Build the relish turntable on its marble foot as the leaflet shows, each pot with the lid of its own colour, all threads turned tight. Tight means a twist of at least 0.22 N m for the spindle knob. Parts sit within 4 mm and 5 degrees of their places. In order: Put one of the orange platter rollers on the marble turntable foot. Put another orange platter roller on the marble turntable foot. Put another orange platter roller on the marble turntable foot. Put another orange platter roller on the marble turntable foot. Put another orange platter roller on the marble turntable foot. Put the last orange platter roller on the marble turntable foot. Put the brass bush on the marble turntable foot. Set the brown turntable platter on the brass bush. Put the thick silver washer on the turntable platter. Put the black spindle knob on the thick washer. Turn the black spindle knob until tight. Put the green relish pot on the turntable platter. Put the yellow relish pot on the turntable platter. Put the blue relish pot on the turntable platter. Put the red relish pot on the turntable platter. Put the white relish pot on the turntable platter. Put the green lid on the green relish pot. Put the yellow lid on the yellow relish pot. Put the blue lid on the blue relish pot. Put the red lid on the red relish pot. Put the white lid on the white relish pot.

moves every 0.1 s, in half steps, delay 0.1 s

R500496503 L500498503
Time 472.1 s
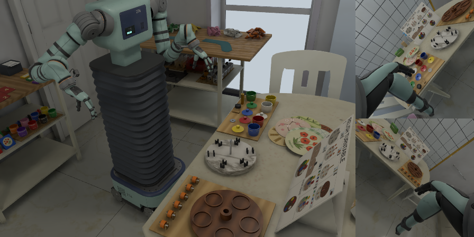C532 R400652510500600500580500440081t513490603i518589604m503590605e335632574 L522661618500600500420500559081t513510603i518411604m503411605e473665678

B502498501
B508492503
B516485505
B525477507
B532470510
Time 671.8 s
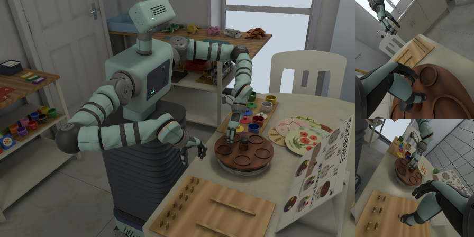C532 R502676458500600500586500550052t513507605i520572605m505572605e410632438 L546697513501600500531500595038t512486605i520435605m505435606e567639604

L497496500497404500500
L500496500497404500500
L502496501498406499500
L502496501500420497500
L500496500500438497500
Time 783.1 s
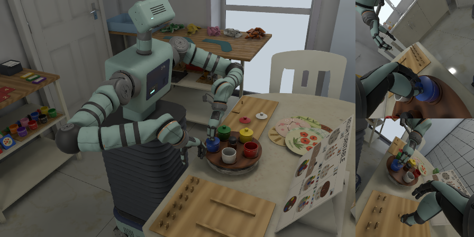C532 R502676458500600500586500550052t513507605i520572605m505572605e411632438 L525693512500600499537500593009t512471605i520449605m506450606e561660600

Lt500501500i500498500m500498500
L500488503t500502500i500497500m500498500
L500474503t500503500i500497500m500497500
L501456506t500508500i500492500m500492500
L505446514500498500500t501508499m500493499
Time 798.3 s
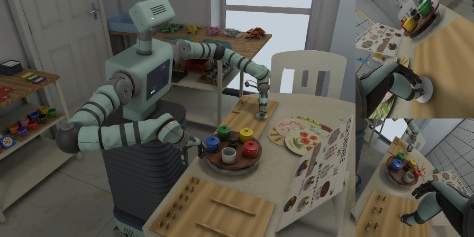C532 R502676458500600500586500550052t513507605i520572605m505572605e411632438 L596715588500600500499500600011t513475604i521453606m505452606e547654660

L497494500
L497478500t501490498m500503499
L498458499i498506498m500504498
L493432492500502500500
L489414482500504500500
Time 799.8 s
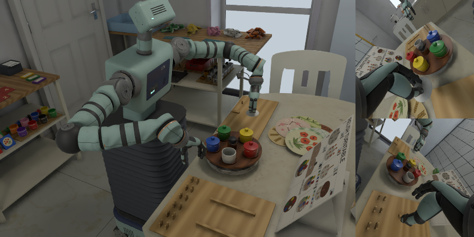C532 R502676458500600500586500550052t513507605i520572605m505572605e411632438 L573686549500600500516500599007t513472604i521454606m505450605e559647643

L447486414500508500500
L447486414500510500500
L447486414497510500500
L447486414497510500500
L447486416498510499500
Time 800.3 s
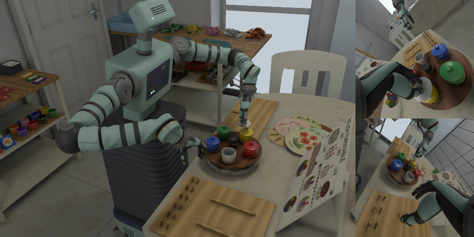C532 R502676458500600500586500550052t513507605i520572605m505572605e411632438 L558683524500600500524500597007t513472604i521454606m505450605e565649621

L447486416498510499500
L448490415498508499500
L448494415500508500500
L451508422499510502500
L459522435497508500500
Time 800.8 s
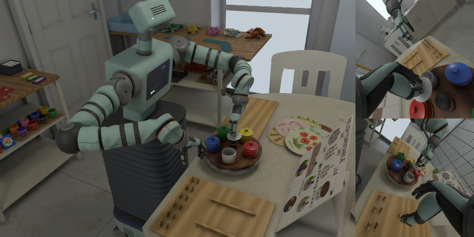C532 R502676457500600500586500550052t513507605i520572605m505572605e411632438 L544681500500600501533499594007t513472604i521454606m505450605e563648595

L474532458498506499500
L489534482498504499500
L497520498497502500500
L498504503
hold
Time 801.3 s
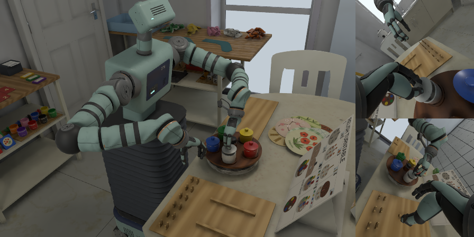C532 R502676458500600500586500550052t513507605i520572605m505572605e411632438 L539689491500600500537500593007t513472604i521454606m505450605e559653584

hold
hold
hold
L502498504
hold
L499496504
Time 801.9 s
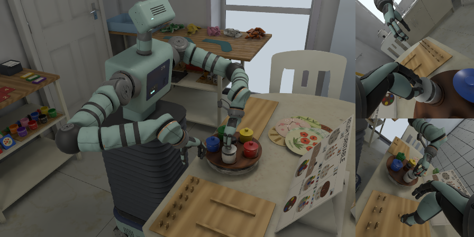C532 R502676458500600500586500550052t513507605i520572605m505572605e411632438 L539689491500600500537500593007t513472604i521454606m505450605e559653584

hold
Lt503489497i497507497m500506497
hold
hold
L496498505
L496502505
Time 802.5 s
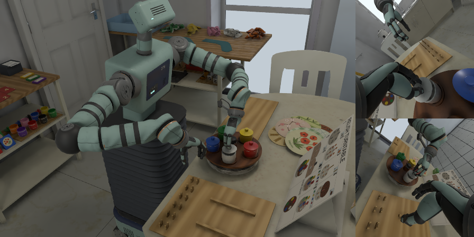C532 R502676458500600500586500550052t513507605i520572605m505572605e411632438 L539689492500600500537500593008t513472605i520454606m505451605e559653584

L498510503e494516498
L498512503
L499508502
L500502503
L500500503
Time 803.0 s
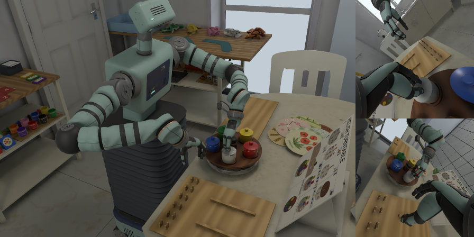C532 R502676458500600500586500550052t513507605i520572605m505572605e411632438 L539692492500600500537500593008t513472605i520454606m505451605e558655585

L502500501
L500500503t501488496m500505498
hold
hold
L499498502500502500500t501491498i499505499m500504499
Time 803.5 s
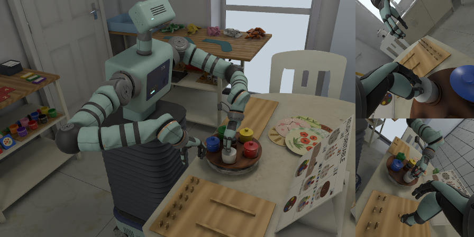C532 R502676458500600500586500550052t513507605i520572605m505572605e411632438 L539693492500600500537500593008t513472605i520454605m505450605e558656585

Lt500497499i500502499m500501499
L500498503500502500500t500501500i500499500m500500499
L500496503500504500500t500501500m500499500
L498486503t500502500i500498500m500498500
L498474503t501502500i500497500m500498500
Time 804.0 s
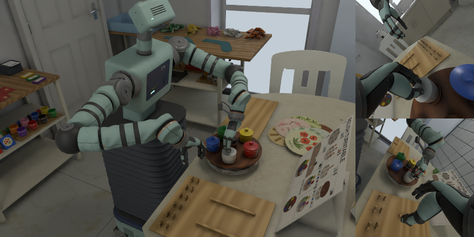C532 R502676458500600500586500550052t513507605i520572605m505572605e411632438 L539693492500600500539500592011t513474605i520452606m505449605e558656584

L501454506t501505500i500493500m500494500
L504440515t500507500i500489500m500492501
L513444539t500505500
L523452564m500497500
L530466584500498500500
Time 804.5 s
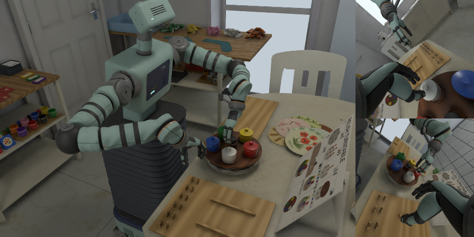C532 R502676457500600500586500550052t513507605i520572605m505572605e411632438 L540681496500600500540500592026t513480605i520442606m505441606e561649588

L534478595
L535484598
L535488598
L535490598
L535490598
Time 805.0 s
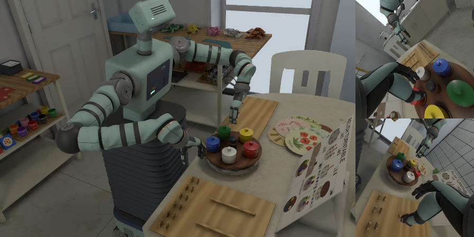C532 R502676458500600500586500550052t513507605i520572605m505572605e410632438 L549676517500600499539500592028t513481605i520440606m505440605e566646612

L535490598
L535490598502498501500
L535490598
L536490596
L536490596e468484578
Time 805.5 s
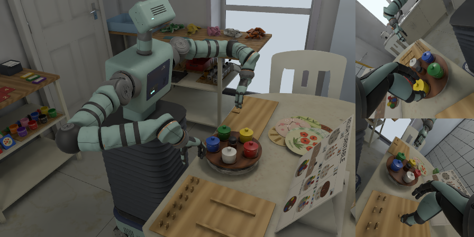C532 R502676458500600500586500550052t513507605i520572605m505572605e410632438 L560673546500600500538500592028t513481605i520440606m505440605e563642638

L536492596
L533498594
L530506584
L521516560
L512524534
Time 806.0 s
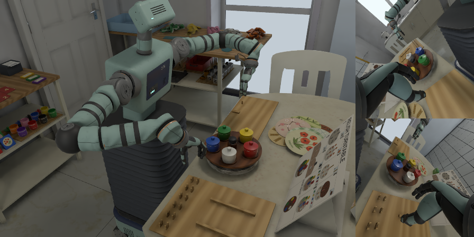C532 R502676458500600500586500550052t513507605i520572605m505572605e411632438 L569672571500600500538500592028t513481605i520440606m505440605e553636658

L505516514
hold
hold
L498496503
hold
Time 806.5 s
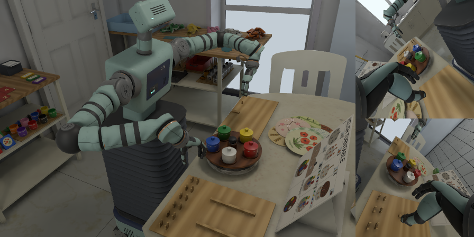C532 R502676458500600500586500550052t513507605i520572605m505572605e411632438 L571676575500600500538500592028t513481605i520440606m505440605e551636661

hold
L497498500500498500500
hold
hold
hold
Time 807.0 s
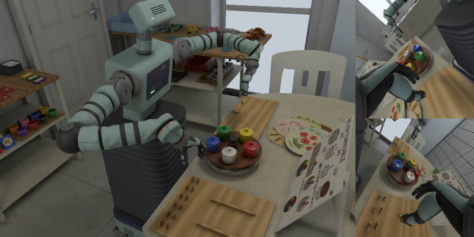C532 R502676458500600500586500550052t513507605i520572605m505572605e411632438 L571676575500600500537500593028t513481605i520440606m505440605e550636661

hold
hold
hold
hold
hold
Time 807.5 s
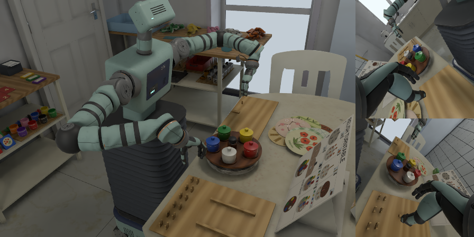C532 R502676458500600500586500550052t513507605i520572605m505572605e411632438 L571676575500600500537500593028t513481605i520440606m505440605e550636661

hold
hold
hold
hold
hold
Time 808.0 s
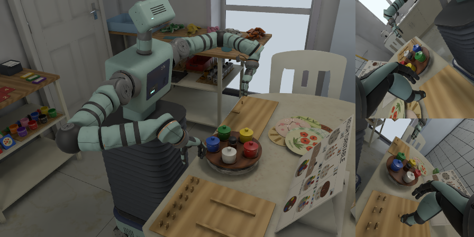C532 R502676458500600500586500550052t513507605i520572605m505572605e411632438 L571676575500600500537500593028t513481605i520440606m505440605e550636661

done
